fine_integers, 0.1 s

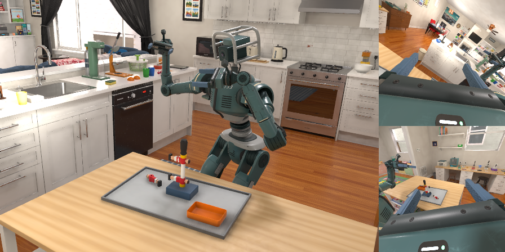R 300 -359 556, 67 73 -7, 73 -65 21, 110. L 406 161 494, 59 -80 -7, -75 -58 33, 110. Base. Camera 1357 1396 792, -56 -76 -32, -81 58 4
29971,-35938,55598,-17682,-10139,-18101,11000,40557,16094,49381,17643,-5501,13865,11000,0,0,0

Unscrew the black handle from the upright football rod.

29805,-35871,55683,-17668,-10155,-18120,11000,40389,16170,49456,17635,-5496,13891,11000,2786,-893,-740
